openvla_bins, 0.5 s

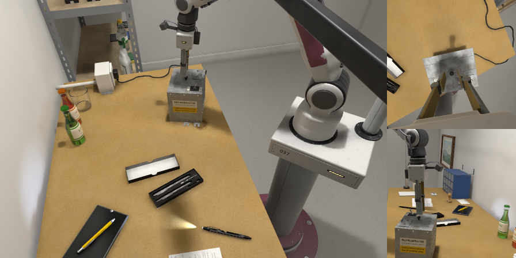R -37 -240 1166, -7 67 74, 11 -73 68, 34. Camera 1629, -2 -71 -71

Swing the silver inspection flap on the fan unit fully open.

128 140 139 124 133 123 60
